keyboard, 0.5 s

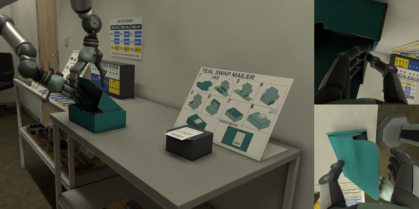R -269 174 1087, -6 100 -4, -75 -7 -66, 113, tips 0 -66 145, 23 64 147, 0 64 147, -23 64 147. L -351 255 1210, 72 54 43, -60 17 78, 0, tips 0 8 144, 23 -5 146, 0 -7 146, -23 -7 146. Base. Camera 367, 1 22 97, 100 -4 0

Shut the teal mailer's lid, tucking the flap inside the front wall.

R> a28 f8 w31
